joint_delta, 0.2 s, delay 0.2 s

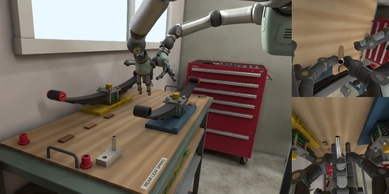R joints 90 37 -109 89 -33 26 -29, 588 -35 164, 0 70 -71, -100 0 0, 24, tips 0 -22 145, 23 102 129, 0 20 147, -23 102 129. L joints 91 35 -113 89 -28 24 -116, 589 17 157, 1 -70 -72, 0 -72 70, 6, tips 0 13 145, 23 -79 145, 0 -11 146, -23 -78 145. Torso joints 804. Base. Camera 183 967 343, 39 -88 -26, -91 -42 5

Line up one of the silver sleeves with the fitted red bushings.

R501499501500499500501501t500500500i500500500m500500500r500501499 L500503500502500500499494t500490496i500500500m500515494r500500500 B500500500
